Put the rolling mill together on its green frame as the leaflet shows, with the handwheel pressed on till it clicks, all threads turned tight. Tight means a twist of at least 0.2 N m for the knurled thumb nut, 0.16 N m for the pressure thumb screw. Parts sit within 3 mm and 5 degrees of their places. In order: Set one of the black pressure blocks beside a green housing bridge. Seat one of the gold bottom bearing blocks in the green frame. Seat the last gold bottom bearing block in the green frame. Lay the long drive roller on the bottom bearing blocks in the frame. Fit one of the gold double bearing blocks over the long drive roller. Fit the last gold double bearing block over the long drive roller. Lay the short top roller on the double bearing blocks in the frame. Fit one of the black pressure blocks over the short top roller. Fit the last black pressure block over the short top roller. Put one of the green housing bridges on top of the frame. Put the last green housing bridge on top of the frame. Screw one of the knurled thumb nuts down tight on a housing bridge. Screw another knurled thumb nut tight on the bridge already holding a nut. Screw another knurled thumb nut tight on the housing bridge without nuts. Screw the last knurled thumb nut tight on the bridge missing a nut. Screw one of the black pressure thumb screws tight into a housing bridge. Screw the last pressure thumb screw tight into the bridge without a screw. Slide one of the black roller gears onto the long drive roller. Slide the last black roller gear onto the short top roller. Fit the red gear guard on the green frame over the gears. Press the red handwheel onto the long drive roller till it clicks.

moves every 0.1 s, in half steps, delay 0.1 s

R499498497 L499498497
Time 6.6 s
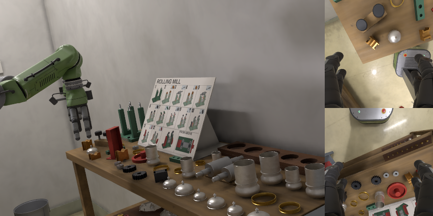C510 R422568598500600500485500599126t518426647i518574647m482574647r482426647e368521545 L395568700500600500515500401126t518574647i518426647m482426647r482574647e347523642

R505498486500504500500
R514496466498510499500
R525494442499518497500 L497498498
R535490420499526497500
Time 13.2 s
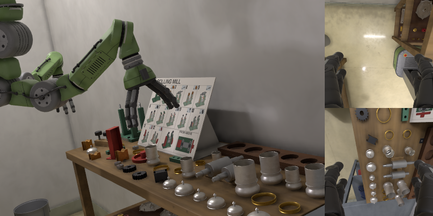C510 R486557554520598495584485552126t518426647i518574647m482574647r482426647e407530574 L366571769500600500551500414126t518574647i518426647m482426647r482574647e343524698

R498540499e500542500 L498538499e500542500
R498528499e500532500 L498526499e500532500
R498512499 L498510499
hold
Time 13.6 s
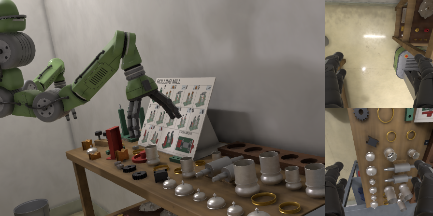C510 R486564554520598495584485552126t518426647i518574647m482574647r482426647e407539574 L366578770500600500551500414126t518574647i518426647m482426647r482574647e343532698

hold
hold
hold
L519502496501514498500t500497500i500504500m500504500r500497500
L545502494501532498500t500491500i500509500m500509500r500491500
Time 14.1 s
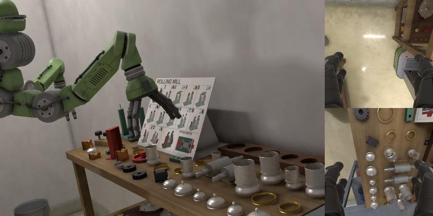C510 R486564554520598495584485552126t518426647i518574647m482574647r482426647e407539574 L366578770500600500551500414126t518574647i518426647m482426647r482574647e343533698

L569502494501550498500t500488500i500512500m500512500r500488500
L588504492502566497500t500490500i500511500m500511500r500489500
L599506490503574495500t500493500i500511500m500511500r500489500
L600506488505576496500t500494500i500511500m500511500r500489500
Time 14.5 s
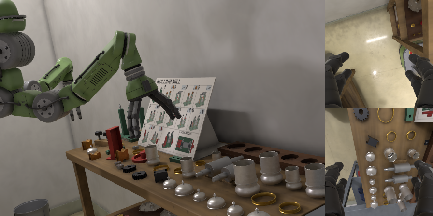C510 R486564554520598495584485552126t518426647i518574647m482574647r482426647e407539574 L380579769501600501518500402107t518562647i518439647m482439647r482562647e348534700

R497498498e500498500 L601504487506576495500t500495500i500511500m500511500r500489500e543518512
L601504484506578495500t500494500i500511500m500511500r500489500
L600506481506580495500t500493500i500511500m500511500r500489500
L600504478508582496500t500492500i500511500m500511500r500489500
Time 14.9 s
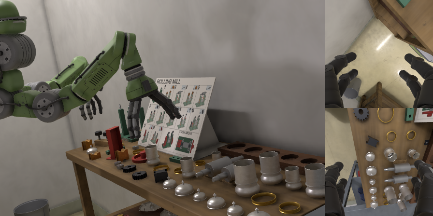C510 R486564554520598495584486552126t518426647i518574647m482574647r482426647e407539574 L402580766505600502461504408087t518554647i518452647m482452647r482548647e357537702

L600506474509582497500t500491500i500512500m500512500r500488500
L600504471509584497500t500491500i500512500m500512500r500488500
L596506469509586497500t500491500i500505500m500505500r500494500
L596506466512588496500t500491500i500506500m500506500r500495500
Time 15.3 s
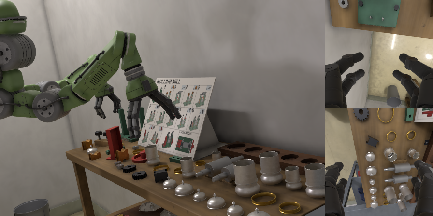C510 R486564554520598495584485552126t518426647i518574647m482574647r482426647e407539574 L425582761508600504415509448062t518544647i518466647m482466647r482535647e368538703

L595506463514588497500t500488500r500496500
L594504462514588497500t500496499i500509498m500509498r500491498
L591506458514588497500t500485496i500524492m500524492r500475492
L586506455516590498500t500498500i500501500m500501500r500499500
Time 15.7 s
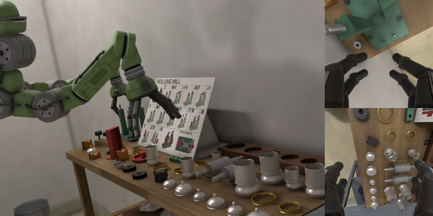C510 R486564554520598495584485552126t518426647i518574647m482574647r482426647e407539574 L446583753512599506401511512044t518532647i518472647m482472647r482528647e379537702

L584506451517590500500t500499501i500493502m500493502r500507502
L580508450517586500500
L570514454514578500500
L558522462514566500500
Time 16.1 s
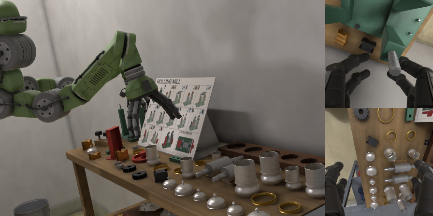C510 R486564554520598495584485552126t518426647i518574647m482574647r482426647e407539574 L465585743516598508430506571038t518528647i518474646m482474646r482526646e389536699

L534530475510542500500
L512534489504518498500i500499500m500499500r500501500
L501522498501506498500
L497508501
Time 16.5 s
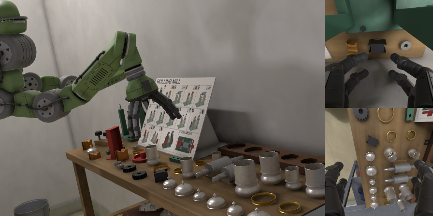C510 R486564554520598495584485552126t518426647i518574647m482574647r482426647e407539574 L474591737518598508458500591041t518528647i518472646m482472646r482528647e393535696

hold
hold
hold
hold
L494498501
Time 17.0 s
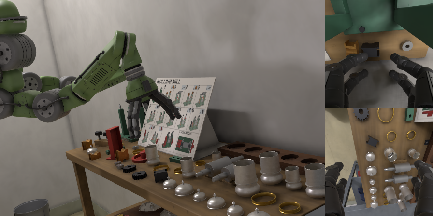C510 R486564554520598495584485552126t518426647i518574647m482574647r482426647e407539574 L474592737519598509459500591041t518528647i518472646m482472646r482528647e393536696

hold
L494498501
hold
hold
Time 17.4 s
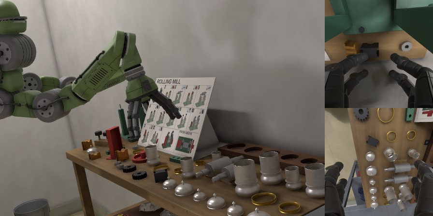C510 R486564554520598495584485552126t518426647i518574647m482574647r482426647e407539574 L473592737519598509459500591041t518528647i518472646m482472646r482528647e393536696

hold
L505498493495488494500t500498500i500502500m500502500r500497500
L511496488490478490500t500493498i500509498m500509498r500491498
L513496485488474489500t500498500i500503500m500503500r500497500
L512496486487474491500t500501500i500499500m500499500r500501500
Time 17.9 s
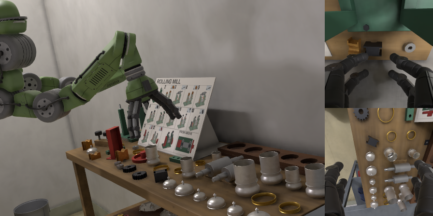C510 R486564554520598495584485552126t518426647i518574647m482574647r482426647e407539574 L475592736521597507451505587036t518526646i518474646m482474646r482525646e393536696

L506498492492484494500r500504501
hold
hold
hold
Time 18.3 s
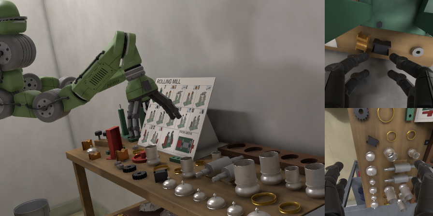C510 R486564554520598495584485552126t518426647i518574647m482574647r482426647e407539574 L477592734525597504442512580037t518527646i518473646m482473646r482526646e393536696

L502514501
L503532502
L502538504
L499538502
